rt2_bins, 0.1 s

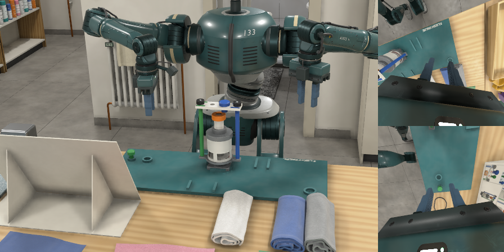R 442 -215 207, 0 1 -100, 99 13 0, 40. L 440 274 257, 0 -1 -100, 52 85 0, 34. Base. Camera 2061 303 886, -89 -22 -40, -22 98 -4

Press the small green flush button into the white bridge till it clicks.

0 126 115 115 128 128 128 163 128 128 128 128 128 128 177 128 128 128
